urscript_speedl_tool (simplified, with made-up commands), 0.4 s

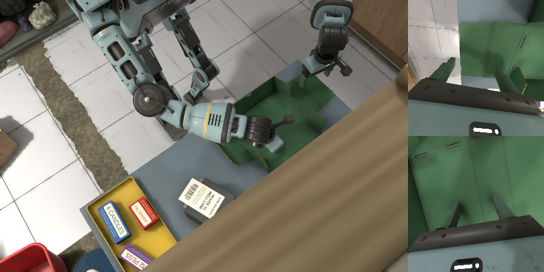R 167 1116 485, 34 91 26, 60 0 -80, 70. L 317 1084 692, -3 100 -1, -89 -3 -46, 90. Base. Camera 1914, -5 91 41, 100 6 0

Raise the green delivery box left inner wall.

right: speedl(in_tool([0.000, 0.000, 0.000, 0.00, 0.00, 0.00]), a=5)
right: rq_move(92)
left: speedl(in_tool([-0.004, -0.005, 0.085, 0.01, 0.01, 0.02]), a=5)
left: rq_move(47)
set_base([0.000, 0.000, 0.000])
